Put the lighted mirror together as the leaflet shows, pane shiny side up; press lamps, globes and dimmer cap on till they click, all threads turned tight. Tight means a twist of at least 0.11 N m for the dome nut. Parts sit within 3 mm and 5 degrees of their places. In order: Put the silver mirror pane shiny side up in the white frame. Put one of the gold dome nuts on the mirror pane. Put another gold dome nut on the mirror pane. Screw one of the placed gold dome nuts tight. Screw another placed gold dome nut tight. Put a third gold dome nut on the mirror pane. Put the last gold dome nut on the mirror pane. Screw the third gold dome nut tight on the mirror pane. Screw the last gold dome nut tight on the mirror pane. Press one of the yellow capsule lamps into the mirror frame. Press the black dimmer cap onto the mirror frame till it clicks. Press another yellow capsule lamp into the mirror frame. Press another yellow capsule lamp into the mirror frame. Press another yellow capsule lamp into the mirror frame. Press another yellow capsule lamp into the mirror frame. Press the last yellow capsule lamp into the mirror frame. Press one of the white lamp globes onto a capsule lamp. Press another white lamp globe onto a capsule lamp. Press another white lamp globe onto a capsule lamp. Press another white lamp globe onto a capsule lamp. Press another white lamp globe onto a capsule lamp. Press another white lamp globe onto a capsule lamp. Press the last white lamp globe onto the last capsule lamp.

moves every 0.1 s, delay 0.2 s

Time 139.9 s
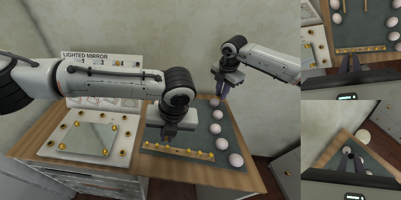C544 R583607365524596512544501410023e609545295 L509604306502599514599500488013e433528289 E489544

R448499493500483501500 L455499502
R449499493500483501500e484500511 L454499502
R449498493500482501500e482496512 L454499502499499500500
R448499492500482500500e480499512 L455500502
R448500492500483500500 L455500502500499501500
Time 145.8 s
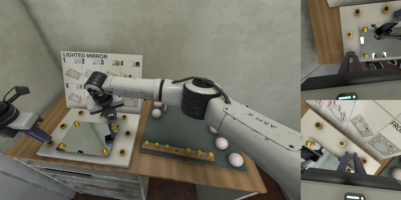C544 R452624344490597524592500539023e530553305 L395617312500599514600500494013e367537234 E489544

R499501501
R499498501
hold
R498497501
hold
hold
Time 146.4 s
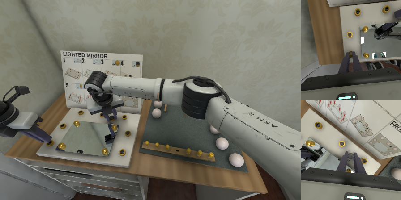C544 R452624344490597524592500539023e530553305 L395617311501599513600500494013e367537234 E489544

R499497501500500500513 L500503500
L501505500
L501506500
L500506500501500500500
hold
L500502500
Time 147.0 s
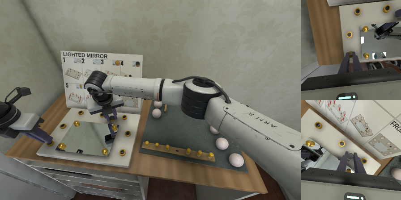C544 R452623344490597524592500539035e530552305 L395619311500599513600500494013e367537234 E489544

hold
hold
hold
hold
L500505500
L500509500
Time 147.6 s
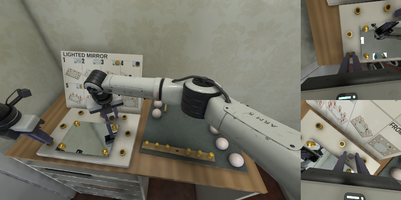C544 R452623344490597524592500539036e530552305 L395619311501599514600500494013e367537234 E489544

L500511500
L500512500
hold
R499502501 L500512500
hold
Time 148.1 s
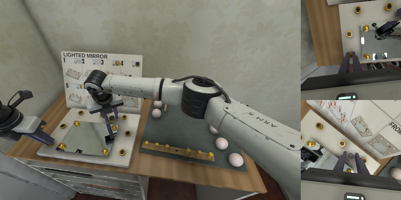C544 R452623344490597524592500539036e529553305 L395621312500599515600501494013e367538235 E489544

hold
L500508500
L500505501
L500501501
L500498501
L500497501
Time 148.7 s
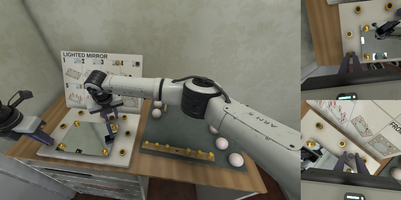C544 R452623344490597524592500539036e530552305 L395621312500599514600500494012e367538234 E489544

hold
hold
R500500500 L500497501500500500514
hold
L500497500501500500500
hold
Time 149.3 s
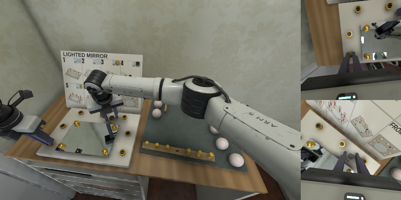C544 R452623344491597524592500539036e530552305 L395621311501599513600500494012e367538234 E489544

hold
hold
hold
hold
hold
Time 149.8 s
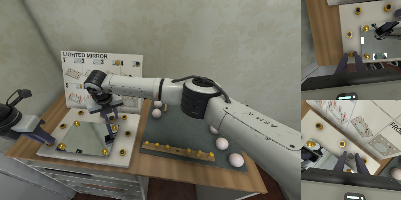C544 R452623344490597524592500539036e530552305 L395620311501599514600500494026e367538234 E489544

L500501500
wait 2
R500489500 L500489500
R500477500500500500491e501494502 L502477500e500490498
R503466499e506483505 L507469500
R507463497 L514468500499499500500
R515470493499504500500 L526478500499495499500
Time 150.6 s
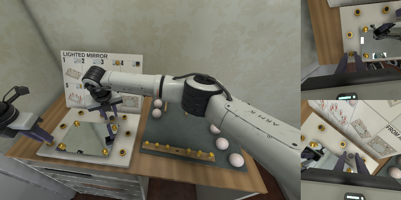C544 R452616344490597523592500539032e531548306 L396613311501599514600500494026e367535233 E489544

R524483489497508500500 L536490500498490499500
R534494485496511500500 L544498499497488500500
R542501480496513500500 L549501500498488500500
R546503477495513500500 L551502500498488499500e517495534
R547503477495513500500 L551502499498488499500e519495534
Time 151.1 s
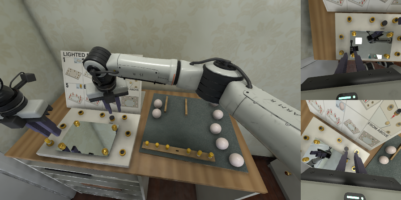C544 R465605338493597521596501526027e546545311 L414605311499599511600500509026e371532245 E489544

R547503478495514499500 L551502499498488499500e522498535
R546503477495514499500 L551503499498488498500e525498534
R546503477495514500500 L551502500498488498500
R546504477494514500500 L551501500498488499500
R546503477494513499500 L551501500498489499500
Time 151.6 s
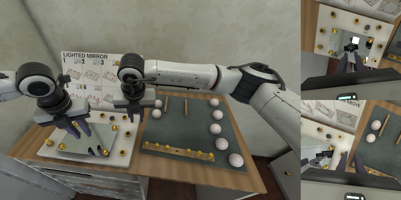C544 R490606325496599516600503501027e570549311 L442607311499600507595499532026e385530264 E489544

R546503477495513499500 L551502499498489499500
R546503477495514499500 L551502499498488499500e538501527
R546503478495514500500 L551502499499488499500e540499524
R546503478494514500500 L551502500499488499500e541501521
R544503478494513499500 L550502500498489498500e542502518
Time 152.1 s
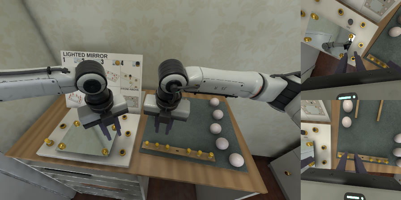C544 R516607313499600508597503475027e594551303 L471608311498600503585500552026e406531281 E489544

R535507481496511499500 L543505499498490498500e535505513
R526511486497509500500 L534510500499491499500
R517516492497505500500 L522516500500494499500
R510519496 L511519500
R504513498500500499500 L504513500
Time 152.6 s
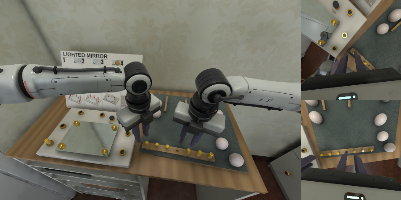C544 R535611303499600501589501455027e610551292 L494611310500600499574501568026e424534288 E489544

hold
hold
hold
hold
R500510499 L500510501500501500500
